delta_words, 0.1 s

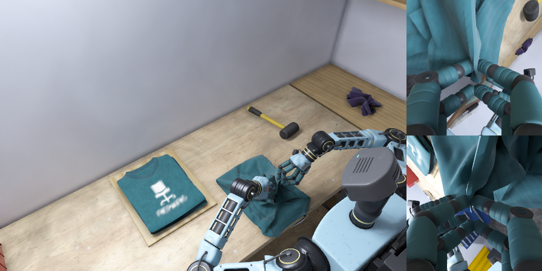R 271 1022 752, -68 65 -34, 72 67 -18, 0, tips 18 -11 129, 19 4 127, -19 5 128, -19 -5 128. L 220 1021 726, 57 64 51, 10 -67 73, 0, tips 19 9 129, 19 -6 128, -19 -5 128, -19 5 128. Base. Camera 2049, -3 71 71, 100 5 0

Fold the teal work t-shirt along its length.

R right 3 down 7 near 4 tipaway 1 ccw 1t500521489i500475483m500475483r500525484 L right 3 down 7 near 4 cw 1 tipleft 1t500482490i500526483m500525483r500475484 B500500500
